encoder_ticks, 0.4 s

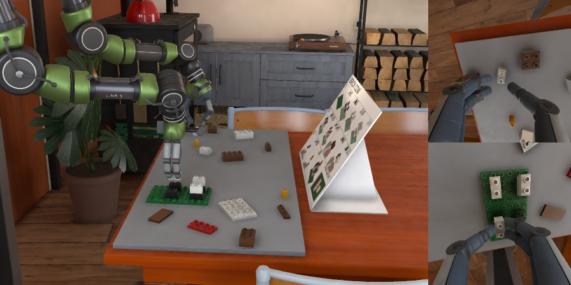R joints -23 6 78 31 -72 109, 464 -12 73, -1 -12 -99, -3 -99 13, 9, tips 0 -13 144, 12 13 147, -12 13 146. L joints 39 9 73 29 -62 121, 464 482 64, -11 1 -99, 97 -20 -11, 26, tips 0 22 145, 12 -21 147, -12 -21 147. Torso joints 751. Base. Camera 676 -1327 610, -8 94 -33, 100 8 0
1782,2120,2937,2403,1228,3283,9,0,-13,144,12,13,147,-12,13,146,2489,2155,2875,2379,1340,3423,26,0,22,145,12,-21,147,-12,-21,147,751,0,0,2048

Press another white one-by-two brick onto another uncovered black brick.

1781,2119,2937,2404,1231,3283,0,0,15,129,12,-10,135,-12,-10,135,2498,2161,2865,2375,1346,3423,26,0,22,145,12,-20,147,-12,-20,147,751,0,0,2048
